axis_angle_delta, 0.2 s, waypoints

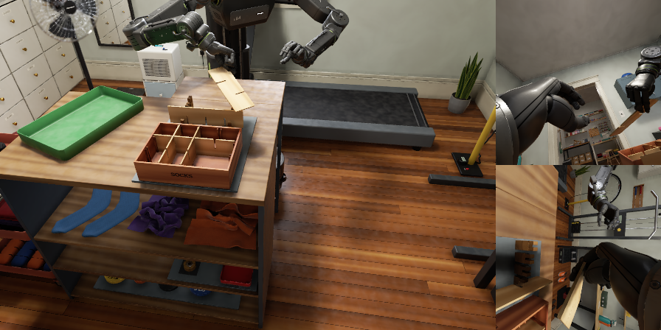R 505 -309 779, 59 -10 -80, 7 99 -8, 0, tips 1 58 93, 17 32 100, 6 39 103, -9 36 47, -18 36 42. L 513 -90 794, 40 -90 -17, -29 5 -96, 20, tips 13 -23 104, 19 -55 106, 6 -55 105, -8 -34 55, -18 -33 50. Base. Camera 1516 -810 1320, -67 37 -64, 50 86 -2

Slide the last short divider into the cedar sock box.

right position: -3.1 2.8 0.4; rotation: 0.48 -0.02 0.88 5.7; thumb: 1.4 0.7 -0.3; index: -0.1 -0.3 -0.1; middle: -0.2 -1.0 -0.6; ring: 0.0 -0.1 0.0; little: 0.0 0.0 0.0
left position: -0.3 -6.3 -0.8; rotation: -0.93 -0.26 -0.26 7.6; gripper: 2.0; thumb: 0.0 0.0 0.0; index: 0.0 0.0 0.0; ring: 0.0 0.0 0.0; little: 0.0 0.0 -0.1
base: 0.0 0.0 0.0
